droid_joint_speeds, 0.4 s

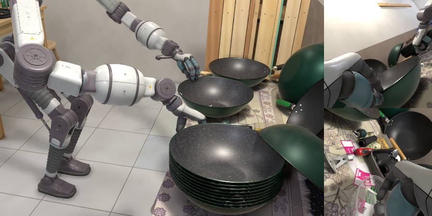R joints 69 51 -62 90 30 -42 16, 793 -340 606, 17 -30 -94, 88 48 1, 0, tips 24 42 133, 27 70 136, 9 55 84. L joints 42 51 -41 97 -22 13 66, 698 195 656, 49 -46 -74, -54 51 -67, 0, tips 22 -54 151, 30 -71 153, 6 -73 154. Torso joints 392. Base. Camera 923 -1478 1347, -20 87 -46, 97 23 2

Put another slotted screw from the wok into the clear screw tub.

[0.00, 0.00, 0.00, 0.00, 0.00, 0.00, 0.00, 0.96, 0.000, -0.012, 0.002, -0.003, 0.008, 0.000, 0.000, 0.000, 0.000, 0.00, 0.00, 0.00, 0.00, 0.00, 0.00, 0.00, 1.00, 0.000, 0.000, 0.000, 0.000, 0.000, 0.000, 0.000, 0.000, 0.000, 0.000, 0.000, 0.000, 0.000]
